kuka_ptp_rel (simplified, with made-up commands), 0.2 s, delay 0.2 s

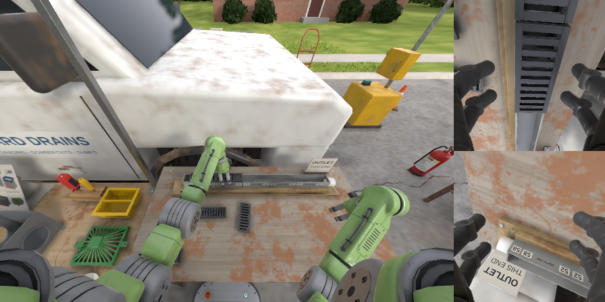R joints 47 -26 64 82 41 -118 -112, 394 -517 1016, 30 -28 -91, -21 91 -35, 95, tips 19 -55 147, 18 56 147, -18 56 147, -18 -55 147. L joints -16 18 48 35 48 -116 -121, 603 0 967, 5 -19 -98, 100 4 5, 83, tips 18 54 147, 18 -46 147, -18 -47 146, -18 47 146. Torso joints 803. Base. Head 0 45. Camera 117 -3 1652, 70 0 -71, 0 -100 0

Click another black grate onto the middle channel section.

R: PTP_REL {A1 -7.06, A2 -0.83, A3 -0.25, A4 -0.15, A5 -0.20, A6 0.98, A7 1.81}
R: GRIP(95.7)
L: PTP_REL {A1 3.15, A2 -10.03, A3 5.75, A4 8.09, A5 -2.68, A6 -1.18, A7 0.90}
L: GRIP(98.6)
L: SET_thumb({thumb_x 0.0, thumb_y -2.4, thumb_z 0.2})
